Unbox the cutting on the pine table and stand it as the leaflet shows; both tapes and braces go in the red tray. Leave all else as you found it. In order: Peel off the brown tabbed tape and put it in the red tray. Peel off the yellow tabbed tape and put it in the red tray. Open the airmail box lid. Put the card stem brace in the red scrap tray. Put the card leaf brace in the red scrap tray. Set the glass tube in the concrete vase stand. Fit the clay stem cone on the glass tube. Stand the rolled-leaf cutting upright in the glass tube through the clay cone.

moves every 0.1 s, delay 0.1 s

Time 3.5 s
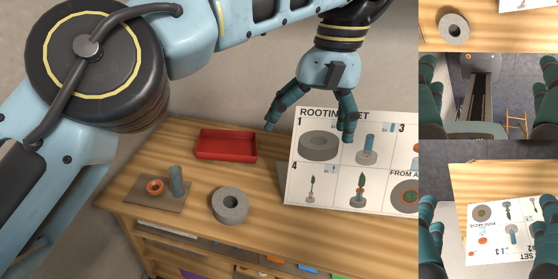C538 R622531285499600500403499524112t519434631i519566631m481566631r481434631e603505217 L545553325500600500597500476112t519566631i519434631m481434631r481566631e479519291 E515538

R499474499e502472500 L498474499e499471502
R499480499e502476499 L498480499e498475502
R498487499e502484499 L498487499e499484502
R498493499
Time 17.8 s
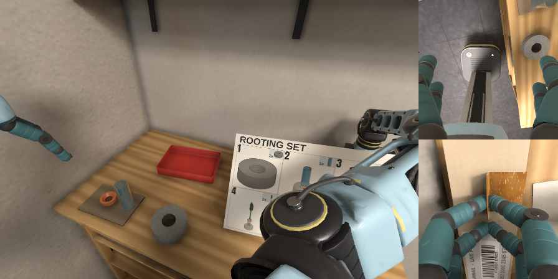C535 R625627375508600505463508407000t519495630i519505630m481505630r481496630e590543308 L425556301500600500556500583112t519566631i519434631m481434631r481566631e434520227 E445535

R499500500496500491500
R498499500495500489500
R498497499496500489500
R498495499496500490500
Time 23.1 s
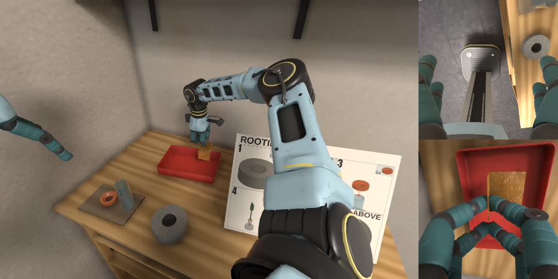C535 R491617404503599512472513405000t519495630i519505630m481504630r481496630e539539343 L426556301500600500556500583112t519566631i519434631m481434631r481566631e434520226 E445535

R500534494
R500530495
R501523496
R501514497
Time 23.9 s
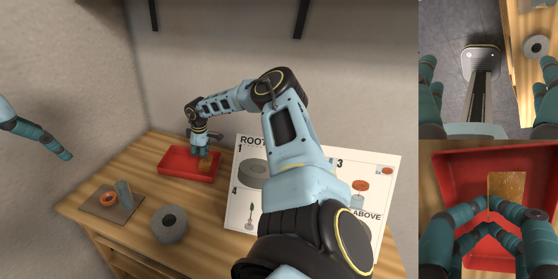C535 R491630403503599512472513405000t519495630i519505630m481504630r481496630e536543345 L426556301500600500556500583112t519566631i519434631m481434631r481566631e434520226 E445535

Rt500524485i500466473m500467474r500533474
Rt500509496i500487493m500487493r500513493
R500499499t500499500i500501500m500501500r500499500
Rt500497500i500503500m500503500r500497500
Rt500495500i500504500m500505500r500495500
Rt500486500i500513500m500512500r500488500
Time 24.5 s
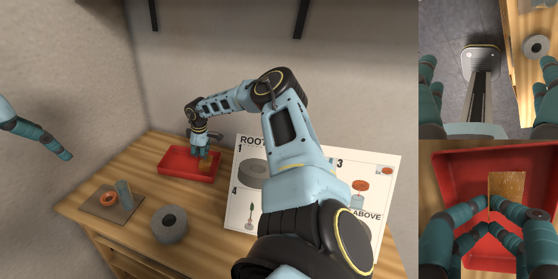C535 R491631403503599512472513405000t519493631i519509631m481507630r481493630e536543345 L426556301500600500556500583112t519566631i519434631m481434631r481566631e434520226 E445535

Rt500486500i500513500
Rt500490500i500509500m500510501r500490501
Rt500497500
hold
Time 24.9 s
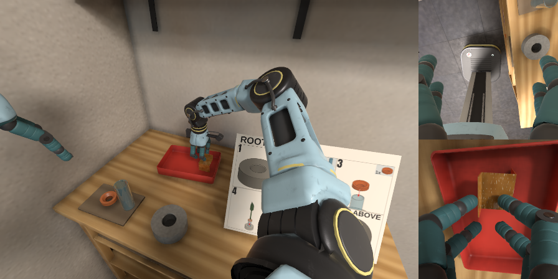C535 R491631403503599512472513405024t519479631i519520631m481518631r481482631e536543345 L426556301500600500556500583112t519566631i519434631m481434631r481566631e434520226 E445535

hold
hold
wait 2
R501496498
R501487498
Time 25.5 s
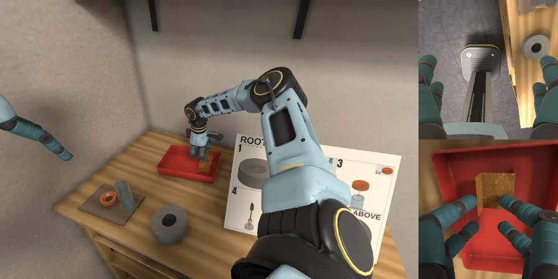C535 R491631403503599512472513405024t519480631i519520631m481520631r481480631e536543345 L426556301500600500556500583112t519566631i519434631m481434631r481566631e434520226 E445535

R502476498
R507468498500501499500
R516465498500501498500
R534470498499502496500
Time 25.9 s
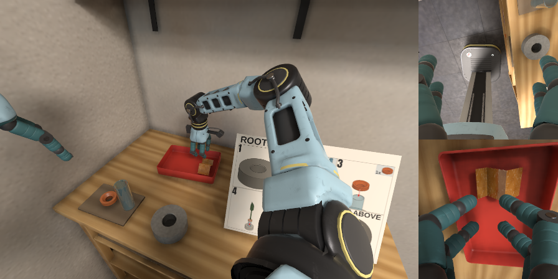C535 R492624403503599512472513405024t519480631i519520631m481520631r481480631e540540343 L426556301500600500556500583112t519566631i519434631m481434631r481566631e434520226 E445535

R551478498499503494500
R564484499498505493500e540507492
R569487499497505493500e541511490
R571488499496505494500e538511489
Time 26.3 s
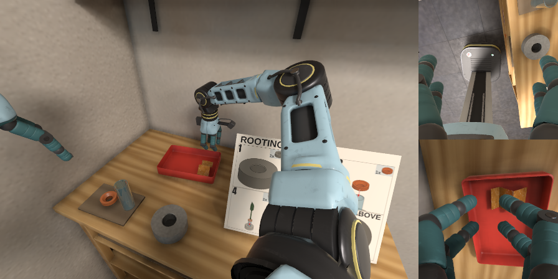C535 R507617403508599511469513406024t519480631i519520631m481520631r481480631e552540341 L426556301500600500556500583112t519566631i519434631m481434631r481566631e434520226 E445535

R571488498496504495500
R571488497495504497500
R572488495495504499500
R573488493495503501500
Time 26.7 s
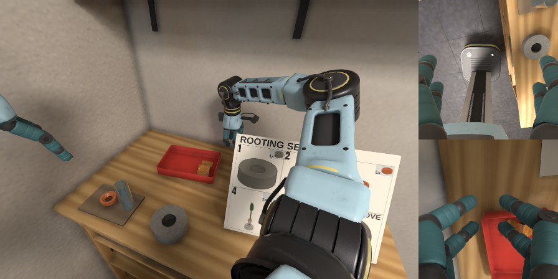C535 R528613404512599507466510407024t519480631i519520631m481520631r481480631e563540336 L426556300500600500556500583112t519566631i519434631m481434631r481566631e434520226 E445535

R574488490495502502500
R574488488495502504500
R572489486495501504500
R563490486496501505500
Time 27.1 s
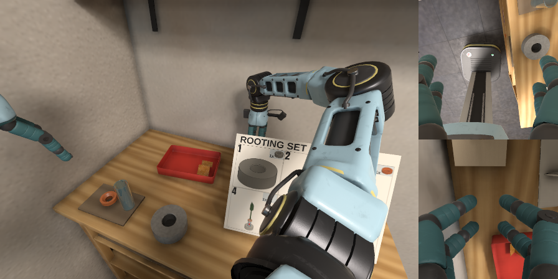C535 R550610402509600501464504407024t519480631i519520631m481520631r481480631e570535329 L425556301500600500556500583112t519566631i519434631m481434631r481566631e434520227 E445535

R551492488
R533495491498500502500
R518497495
hold
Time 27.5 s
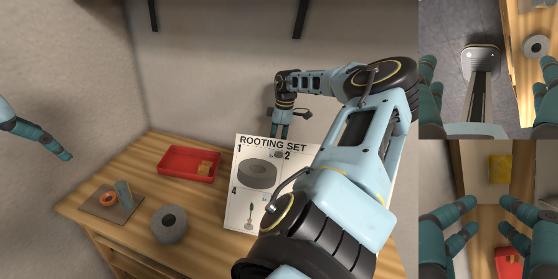C535 R565608399504600498463500407024t519480631i519520631m481520631r481480631e573534326 L425556301500600500556500583112t519566631i519434631m481434631r481566631e434520227 E445535

hold
R501499498
hold
R501501498
R501512498
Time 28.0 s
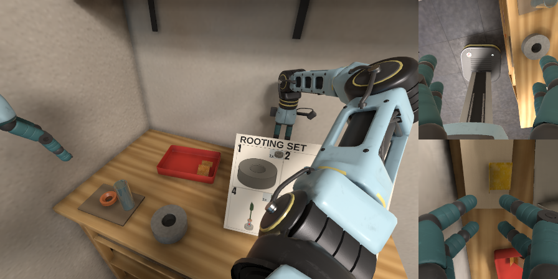C535 R566608399505600497463499407024t519480631i519520631m481520631r481480631e573534326 L425556301500600500556500583112t519566631i519434631m481434631r481566631e434520227 E445535

R502525497
R503534497
R503537496
R503532496
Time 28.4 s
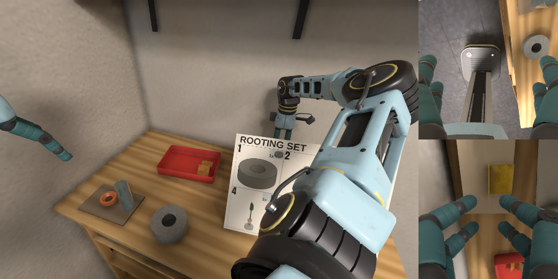C535 R567615399505600497463499407024t519480631i519520631m481520631r481480631e573537327 L425556301500600500556500583112t519566631i519434631m481434631r481566631e434520227 E445535

R502526497
R501521498
R501518498
R501512498
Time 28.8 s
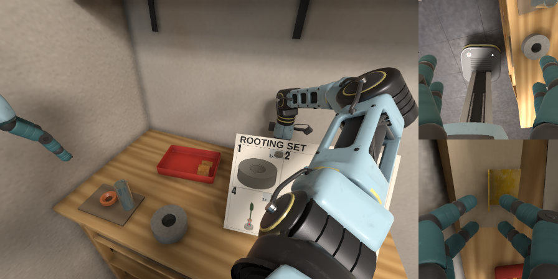C535 R567624398505600497463499407024t519480631i519520631m481520631r481480631e572540329 L425556301500600500556500583112t519566631i519434631m481434631r481566631e434520227 E445535

hold
hold
R500500498
hold
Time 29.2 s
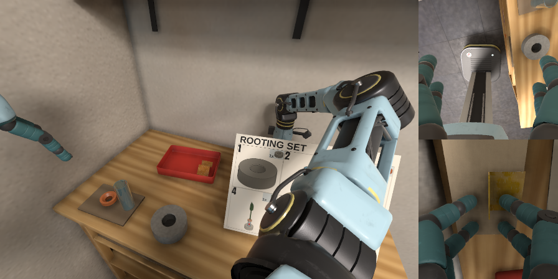C535 R568627398505600497463499407024t519480631i519520631m481520631r481480631e572540329 L425556301500600500556500583112t519566631i519434631m481434631r481566631e434520227 E445535

hold
Rt500504500i500496500m500495500r500505500
hold
Rt500504500i500496500m500495500r500505500
Rt500504500i500496500m500495500r500505500
Rt500504500i500496500m500495500r500505500
